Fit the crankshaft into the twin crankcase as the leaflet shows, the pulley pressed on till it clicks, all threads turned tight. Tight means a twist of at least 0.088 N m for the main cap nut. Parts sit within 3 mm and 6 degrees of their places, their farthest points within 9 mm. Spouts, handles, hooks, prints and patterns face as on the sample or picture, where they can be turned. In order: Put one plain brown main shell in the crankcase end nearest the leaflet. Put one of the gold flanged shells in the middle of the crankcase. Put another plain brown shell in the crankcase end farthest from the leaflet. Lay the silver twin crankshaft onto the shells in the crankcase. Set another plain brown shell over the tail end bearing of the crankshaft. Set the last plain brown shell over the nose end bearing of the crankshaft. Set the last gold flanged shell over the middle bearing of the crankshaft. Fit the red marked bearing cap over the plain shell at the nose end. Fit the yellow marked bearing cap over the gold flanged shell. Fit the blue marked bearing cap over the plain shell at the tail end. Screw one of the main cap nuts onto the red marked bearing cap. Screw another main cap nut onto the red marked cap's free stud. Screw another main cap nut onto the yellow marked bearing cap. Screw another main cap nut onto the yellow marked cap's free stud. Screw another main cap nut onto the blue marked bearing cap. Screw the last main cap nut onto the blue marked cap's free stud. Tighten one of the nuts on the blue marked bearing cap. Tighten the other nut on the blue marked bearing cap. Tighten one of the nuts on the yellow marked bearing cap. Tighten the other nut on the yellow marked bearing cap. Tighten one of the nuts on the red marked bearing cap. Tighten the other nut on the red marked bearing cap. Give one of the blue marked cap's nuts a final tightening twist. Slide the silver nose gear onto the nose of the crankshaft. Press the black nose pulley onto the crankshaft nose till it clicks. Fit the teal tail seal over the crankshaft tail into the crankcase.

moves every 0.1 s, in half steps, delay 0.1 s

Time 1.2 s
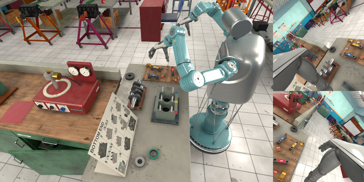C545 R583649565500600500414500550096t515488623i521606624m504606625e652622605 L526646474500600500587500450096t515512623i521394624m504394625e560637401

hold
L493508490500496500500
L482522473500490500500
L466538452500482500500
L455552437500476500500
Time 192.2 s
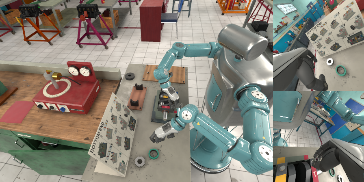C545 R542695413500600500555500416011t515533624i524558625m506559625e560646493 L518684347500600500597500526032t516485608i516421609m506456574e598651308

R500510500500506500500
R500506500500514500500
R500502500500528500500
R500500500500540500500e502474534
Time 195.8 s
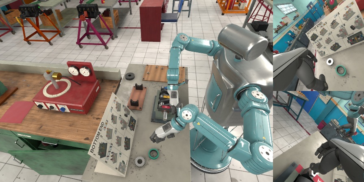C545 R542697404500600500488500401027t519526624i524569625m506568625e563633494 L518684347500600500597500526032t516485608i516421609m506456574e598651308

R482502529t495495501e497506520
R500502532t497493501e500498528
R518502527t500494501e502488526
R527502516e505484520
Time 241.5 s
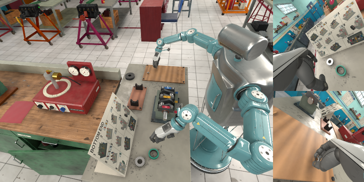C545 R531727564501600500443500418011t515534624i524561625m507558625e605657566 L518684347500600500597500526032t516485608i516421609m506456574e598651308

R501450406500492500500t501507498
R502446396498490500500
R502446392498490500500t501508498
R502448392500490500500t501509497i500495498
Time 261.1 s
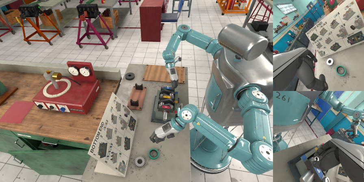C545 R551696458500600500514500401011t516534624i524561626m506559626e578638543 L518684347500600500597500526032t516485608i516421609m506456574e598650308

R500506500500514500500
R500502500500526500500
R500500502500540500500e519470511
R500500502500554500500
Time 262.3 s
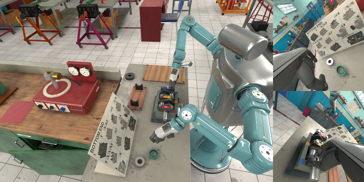C545 R551697458500600500448500415010t516534624i524561626m506559626e584622543 L518684347500600500597500526032t516485608i516421609m506456574e598650308

hold
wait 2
R500500498t501505499i499496499m500498499
R498500496t499500500i500499500m500499500
R498500494t500499500i500501500m500501500
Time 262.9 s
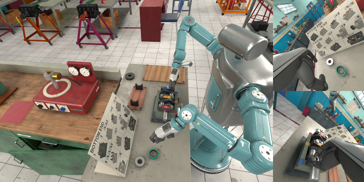C545 R551697458500600500447500415011t515534624i524561626m506559626e584623543 L518684347500600500597500526032t516485608i516421609m506456574e598650308

R497498492t500499500i500502500m500502500
R495498490t500499499i500503500m500504500
R497498488t501500499i500504500m500504500
R503498480t501496499i500507500m500509500
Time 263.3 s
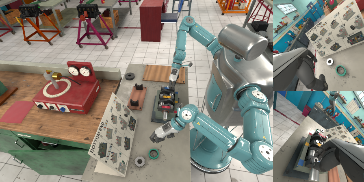C545 R550697457500600500447500415016t515530625i524562626m506560626e583623542 L518684347500600500597500526032t516485608i516421609m506456574e598650308

R508498471t501497499m500507500
R502500466i500503500
R490500469
R489500483t500504499
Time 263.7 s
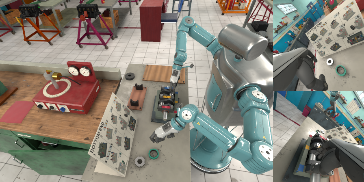C545 R551697452500600500447500415033t516521625i524569626m506568626e581622538 L518684347500600500597500526032t516485608i516421609m506456574e598650308

R494500494t499504499
Ri500500499
Rt498503500
R498500500
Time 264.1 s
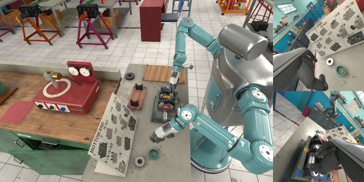C545 R550697449500600500447500415029t517524624i524568626m506569626e579622535 L518684347500600500597500526032t516485608i516421609m506456574e598650308

R486500501t497501500
R474500504
R473502514t496499500
R482502525
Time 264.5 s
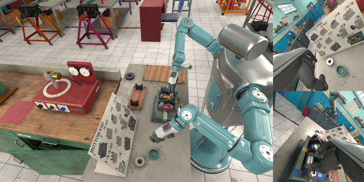C545 R547697449500600500447500415026t517528624i524568625m506569626e578623535 L518684347500600500597500526032t516485608i516421609m506456574e598650308

R498502532t497496501
R512502531t498495501
R525502518t500494501
R530502502
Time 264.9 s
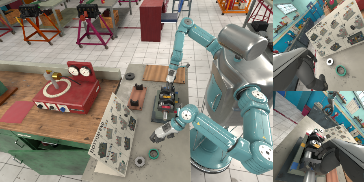C545 R546697455500600500447500415026t512527624i524568625m506569626e581624540 L518684347500600500597500526032t516485608i516421609m506456574e598650308

R527500486t503497501e499488490
R518500475t504499501e490488479
R504500470t505501500e484492473
R488500471t504504500e482496473
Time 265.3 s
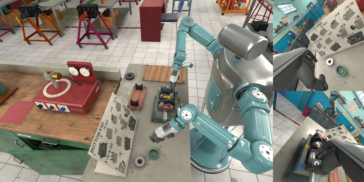C545 R551697453500600500447500415034t513519625i524568625m506569626e581623539 L518684347500600500597500526032t516485608i516421609m506456574e598650308

R475500484t502506499
R468502496t500506499
R471502514t497505499
R480502528t494502500
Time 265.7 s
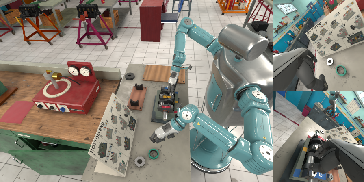C545 R547697449500600500447500415029t521525624i524568625m506569626e578623535 L518684347500600500597500526032t516485608i516421609m506456574e598650308

R496502532t494498500
R512502531t495495501
R526502520t498493501
R532502506t500492501
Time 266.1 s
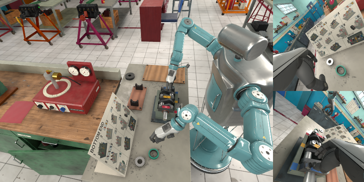C545 R545697455500600500447500415023t513530623i524568625m506569626e581624540 L518684347500600500597500526032t516485608i516421609m506456574e598650308

R529502488t503494501
R520502474t505497501e490488479
R504500470t505501501
R490500471t504504500
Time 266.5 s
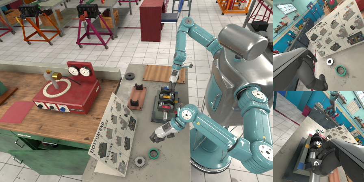C545 R551698453500600500447500415035t512519625i524568625m506569626e581623539 L518684347500600500597500526032t516485608i516421609m506456574e598650308

R475500484t502506500
R468502498t500507499
R471502514t497506499
R478502528t494503499
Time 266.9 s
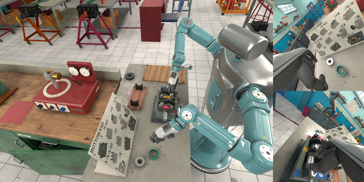C545 R547698449500600500447500415030t521524625i524568625m506569626e578623535 L518684347500600500597500526032t516485608i516421609m506456574e598650308

R496502532t494499500
R512502531t495496500
R528502520t497494501
R532502506t500493501e510492505
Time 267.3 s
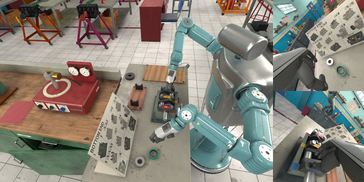C545 R545698455500600500447500415023t513531623i524568625m506569626e581625540 L518684347500600500597500526032t516485608i516421609m506456574e598650308

R529502490t502494501e501488492
R520502474t505497501
R504500468t506500501
R490500471t505504500
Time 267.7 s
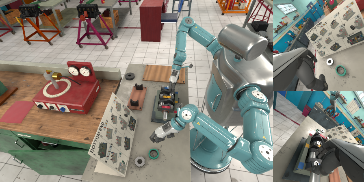C545 R551698453500600500447500415034t512519625i524568625m506569626e581623539 L518684347500600500597500526032t516485608i516421609m506456574e598650308

R475500484t502506500
R470500496t500507499
R471500514t496506499
R478502528t494503499
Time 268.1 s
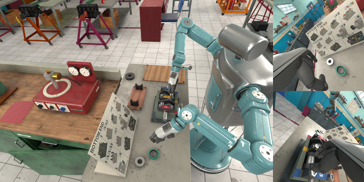C545 R547698449500600500447500415029t521524625i524568625m506569626e578623535 L518684347500600500597500526032t516485608i516421609m506456574e598650308

R496504532t494499500
R512504531t495495501
R528502520t498493501e517494519
R534502506t500492501
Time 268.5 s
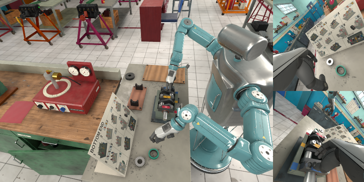C545 R545698455500600500447500415022t513532623i524568625m506569626e580625540 L518684347500600500597500526032t516485608i516421609m506456574e598650308

R531500488t503493501
R522502474t505496501
R504500470t506500501
R490500471t505504500
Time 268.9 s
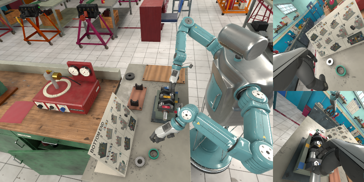C545 R551698453500600500447500415035t511519625i524568625m506569626e581623539 L518684347500600500597500526032t516485608i516421609m506456574e598650308

R475500482t503506499
R468500494t500508499
R467500512t496508499
R472500526t493504500
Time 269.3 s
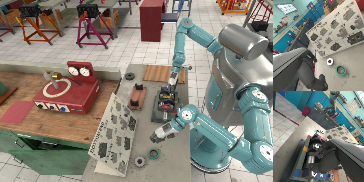C545 R547698449500600500447500415030t522524624i524568625m506569626e578624535 L518684347500600500597500526032t516485608i516421609m506456574e598650308

R486492523t494500500
R497484510t496497500e511490507
R504478500t499498500
R506482498t500498500
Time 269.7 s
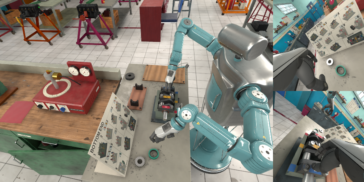C545 R544696453500600500447500415026t515527624i524568625m506569626e579624538 L518684347500600500597500526032t516485608i516421609m506456574e598650308

R502488500
R500496502
Rt501499500
hold
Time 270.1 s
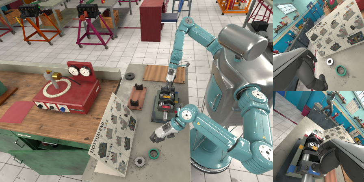C545 R544694453500600500447500415028t514526624i524568625m506569626e580622538 L518684347500600500597500526032t516485608i516421609m506456574e598650308

hold
R500498500
R500496500
R500496500
hold
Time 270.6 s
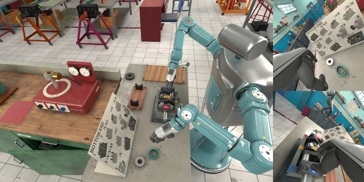C545 R544693453500600500447500415029t515525624i524568625m506569626e581622538 L518684347500600500597500526032t516485608i516421609m506456574e598650308

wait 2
Rt500496501i499505502m500496497
Rt499485503i497518503m499483486
Rt500472501i495527501m499475467
Rt500469498i495530497m500481461
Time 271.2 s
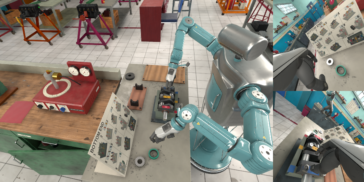C545 R544693453500600500447500415038t515516626i522580628m506557617e581622538 L518684347500600500597500526032t516485608i516421609m506456574e598650308

Rt501476497i494521496m501492465
Rm501498482
hold
Rm500500496
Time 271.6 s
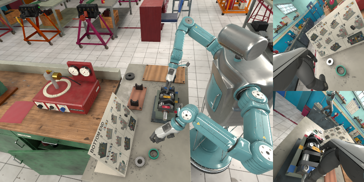C545 R544693453500600500447500415070t515489623i516604624m506543577e581622538 L518684347500600500597500526032t516485608i516421609m506456574e598650308

hold
hold
hold
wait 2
R515502511500496500500t499506502i499497501
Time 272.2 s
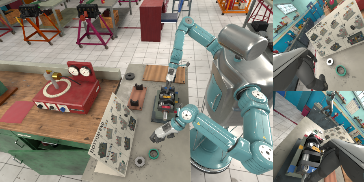C545 R544693453500600500447500415071t516488623i516604624m506544574e581622538 L518684347500600500597500526032t516485608i516421609m506456574e598650308

R530504522500490500500t499513502i499492501
R530516526500490500500t500516500i500487501
R523526518500494500500t500513497i500488498
R513520509500496500500t500509492i500490492
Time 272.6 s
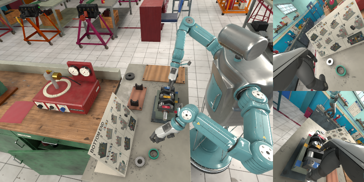C545 R549696457500600500452500412052t515502624i515593626m506544574e583624542 L518684347500600500597500526032t516485608i516421609m506456574e598650308

Rt500511485i500489484
Rt501510485i501489484
Rt501511489i501490489
Rt501512495i501490496
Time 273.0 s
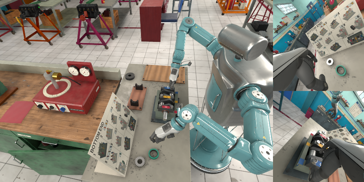C545 R550697457500600500453500412031t516515609i516578609m506544574e584625544 L518684347500600500597500526032t516485608i516421609m506456574e598650308

Rt500507499i501490500
Ri501495500
Rt501504500
Rt500499499i500499499m500500499
